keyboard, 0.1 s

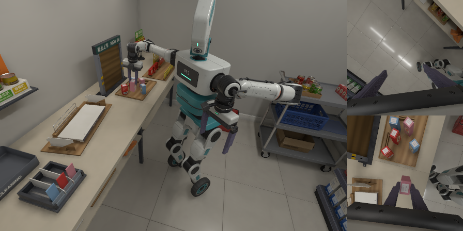R -254 639 1228, -7 99 10, 98 8 -17, 35. L 209 544 559, 0 100 0, -56 0 83, 128. Base. Camera 851, 4 60 80, 100 -7 0

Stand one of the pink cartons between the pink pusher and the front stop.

R> a5 r1 s8 e4 j1 x2
